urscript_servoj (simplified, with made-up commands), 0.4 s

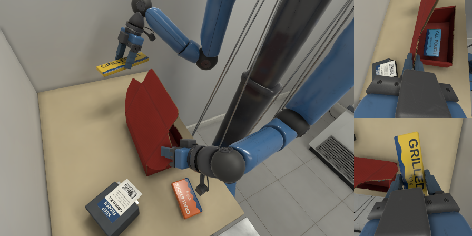R joints 51 -9 135 21 -108 -42, 338 -415 1102, 44 1 -90, 0 -100 -1, 60. L joints -7 0 104 49 -89 -101, 452 1 1047, 9 -77 -63, -89 22 -39, 8. Torso joints 845. Base. Camera 689 215 1559, -52 -43 -74, -73 67 12
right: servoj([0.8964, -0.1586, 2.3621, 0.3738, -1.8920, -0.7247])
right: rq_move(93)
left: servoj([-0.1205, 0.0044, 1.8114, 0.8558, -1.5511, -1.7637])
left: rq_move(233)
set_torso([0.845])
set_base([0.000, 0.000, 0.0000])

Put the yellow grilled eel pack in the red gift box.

right: servoj([0.8943, -0.1567, 2.3618, 0.3732, -1.8932, -0.7225])
right: rq_move(109)
left: servoj([-0.1476, 0.1919, 1.6439, 0.8256, -1.7195, -1.5492])
left: rq_move(234)
set_base([0.000, 0.000, -0.0001])
